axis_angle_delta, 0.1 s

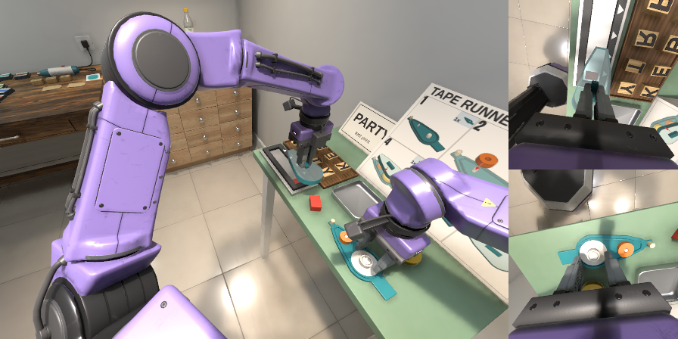R 427 -28 46, 0 0 -100, 49 87 0, 41. L 561 205 93, 0 0 -100, 87 -50 0, 11. Base. Camera 116 49 491, 58 43 -69, 60 -80 0

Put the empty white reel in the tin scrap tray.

right position: 0.0 0.0 -2.3; rotation: 0.54 0.84 0.03 0.1
left position: 0.0 0.0 0.0; rotation: -0.09 0.99 -0.07 0.1; gripper: 0.0
base: 0.0 0.0 0.0
